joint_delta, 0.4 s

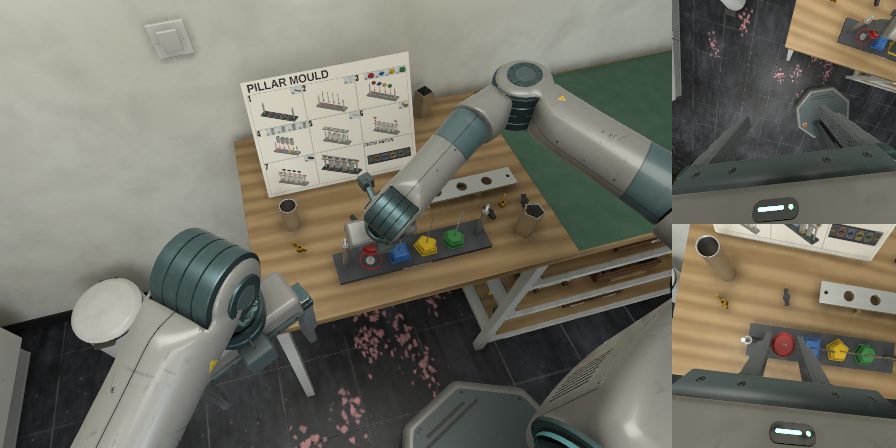R joints 91 8 -97 108 -110 96 -56, 565 30 94, 34 -15 -93, -41 -91 0, 44. L joints 112 68 -76 127 -61 111 -115, 402 359 330, 0 0 -100, 0 -100 0, 128. Torso joints 711. Base. Camera 206 358 897, 46 -31 -83, -61 -79 -5

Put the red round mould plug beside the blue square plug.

R453497459489440466508490 B500500500
